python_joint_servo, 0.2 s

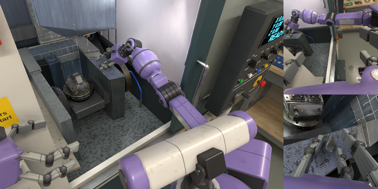R joints 104 37 -1 27 -130 69 -71, 938 -218 31, 63 39 -67, 75 -53 40, 41. L joints 56 70 40 116 -45 91 -8, 383 211 272, 15 -92 -36, -98 -17 4, 128. Torso joints 426. Camera 44 257 692, 56 -50 -66, -62 -78 7
right.servo_j([1.821, 0.642, -0.018, 0.465, -2.272, 1.201, -1.232])
right.gripper.move(0.041)
left.servo_j([0.976, 1.225, 0.697, 2.029, -0.779, 1.593, -0.139])
left.gripper.move(0.128)
torso.move(0.426)

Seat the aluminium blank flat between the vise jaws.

right.servo_j([1.825, 0.643, -0.019, 0.462, -2.272, 1.202, -1.232])
right.gripper.move(0.042)
